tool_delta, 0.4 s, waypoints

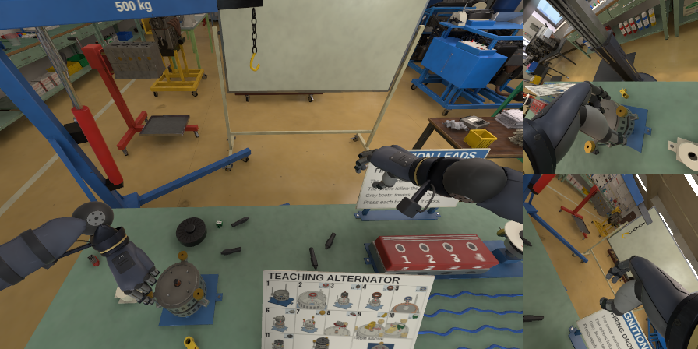R 285 399 380, 5 92 40, -54 -31 78, 39, tips 15 20 124, 24 74 126, 6 74 126, -10 40 66, -21 39 60. L -311 592 167, 0 100 2, -68 -2 74, 57, tips 15 4 125, 15 -93 127, 6 -43 75, -10 -40 66, -22 -39 59. Base. Camera 1603, 0 72 70, 100 0 0

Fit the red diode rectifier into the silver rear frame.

R500500500500500500499t500500500i500500500m500501500r500500500l500500500 L468544502492491470480t500486500i500509499m500500501r500500500l500500499 B500500500
